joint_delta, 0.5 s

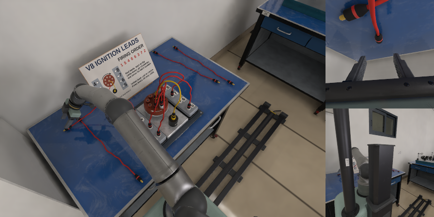R joints 5 66 8 56 41 56 79, 765 135 874, 17 65 -74, -97 25 0, 56. Torso joints 526. Base. Camera 25 131 1768, 41 -39 -82, -70 -72 0

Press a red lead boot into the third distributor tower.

R488549499475499476491470 B500500500
